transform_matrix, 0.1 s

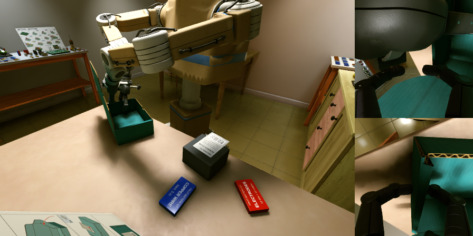R 355 -112 28, 25 8 -96, -2 100 8, 4, tips 0 -9 127, 0 12 130. L 402 -132 111, 11 -66 -74, 12 75 -65, 28, tips 0 22 130, 0 -22 130. Base. Camera 485 678 465, -43 -72 -54, -87 50 2
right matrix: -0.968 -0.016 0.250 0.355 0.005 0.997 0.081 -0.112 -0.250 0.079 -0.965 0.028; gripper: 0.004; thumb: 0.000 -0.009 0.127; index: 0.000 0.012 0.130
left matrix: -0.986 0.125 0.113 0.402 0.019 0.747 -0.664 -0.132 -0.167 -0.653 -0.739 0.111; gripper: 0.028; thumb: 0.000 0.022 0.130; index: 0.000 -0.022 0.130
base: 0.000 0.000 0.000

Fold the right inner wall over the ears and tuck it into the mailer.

right matrix: -0.969 -0.018 0.247 0.355 0.004 0.996 0.087 -0.113 -0.247 0.085 -0.965 0.027; gripper: 0.000; thumb: 0.000 0.002 0.123; index: 0.000 -0.013 0.110
left matrix: -0.985 0.127 0.116 0.402 0.016 0.741 -0.671 -0.141 -0.171 -0.659 -0.732 0.111; thumb: 0.000 0.023 0.130; index: 0.000 -0.023 0.130
